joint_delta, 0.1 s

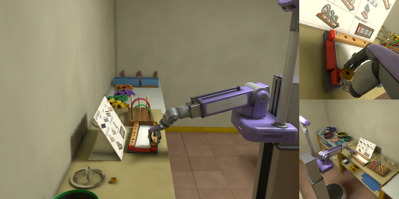R joints -12 79 39 -33 -58 65, 642 50 903, 0 1 -100, 77 -64 -1, 24, tips 15 28 121, 24 67 123, 6 66 122, -8 28 64, -17 31 56. Torso joints 707. Base. Camera 713 1623 1659, -2 -96 -29, -100 2 2

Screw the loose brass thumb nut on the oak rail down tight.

R470509548453308766485t502511497i500496499m500496499r500500499l500500501 B500500500
